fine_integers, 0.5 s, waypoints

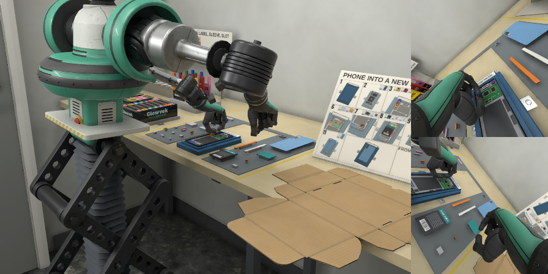R 389 -231 95, 1 0 -100, 90 43 1, 2, tips 17 34 107, 18 60 108, 6 43 75, -10 40 66, -21 39 60. L 442 24 32, 11 2 -99, -99 -5 -11, 2, tips 18 -34 106, 19 -58 108, 6 -44 64, -10 -42 58, -21 -41 52. Base. Camera -534 -1125 522, 59 74 -32, 78 -63 -1
38949,-23133,9502,16653,26521,155,247,1740,3409,10652,1831,5975,10795,611,4335,7462,-986,4037,6619,-2091,3937,5972,44162,2357,3233,-22085,21089,-1013,218,1777,-3385,10618,1882,-5758,10791,648,-4448,6404,-971,-4202,5766,-2134,-4132,5215,0,0,0

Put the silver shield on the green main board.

38934,-23116,9513,16653,26520,159,293,1730,3337,10664,1802,5927,10795,603,4380,7440,-924,4044,6623,-2061,3938,5982,45024,1115,2866,-22043,21038,-1226,0,1785,-3748,10427,1907,-5409,10605,648,-4450,6394,-979,-4217,5756,-2070,-4089,5231,4,-2,-1
